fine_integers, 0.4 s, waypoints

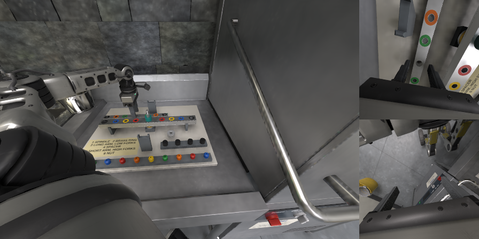R 210 -280 297, 0 0 -100, 0 100 0, 110. L 353 570 56, 0 0 -100, -72 -70 -1, 46. Base. Head 40 38. Camera 106 55 418, 60 51 -62, 64 -77 0
20996,-28018,29725,-4,31411,8,11000,35320,57033,5572,-28911,12171,-39,4569,0,0,0,6994,6645

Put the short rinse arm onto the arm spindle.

21000,-28011,29727,-4,31412,7,11000,35414,56941,3620,-28913,12171,-41,4569,-1,3,-2,6972,6636
